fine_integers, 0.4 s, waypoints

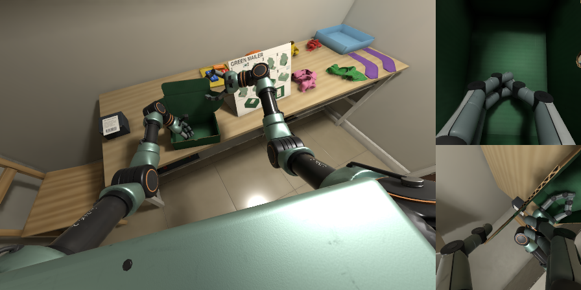R 681 -102 242, 35 87 -34, -67 -2 -74, 54, tips 0 -36 145, 12 35 147, -12 35 147. L 610 19 18, 0 -50 -86, -100 2 -2, 0, tips 0 3 143, 12 0 145, -12 4 139. Base. Camera 115 -16 671, 51 -12 -85, -23 -97 0
68071,-10168,24244,-16658,9562,1907,5448,0,-3627,14550,1151,3542,14669,-1152,3520,14662,60966,1928,1809,19032,-19536,5306,0,0,262,14296,1152,7,14488,-1151,376,13901,0,0,0

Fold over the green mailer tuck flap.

67939,-11012,23390,-18526,5106,-1492,5505,0,-3702,14553,1152,3509,14675,-1152,3496,14669,60158,1871,-470,19019,-19396,5104,0,0,-1581,13218,1151,1403,13693,-1151,1179,13818,3,0,6
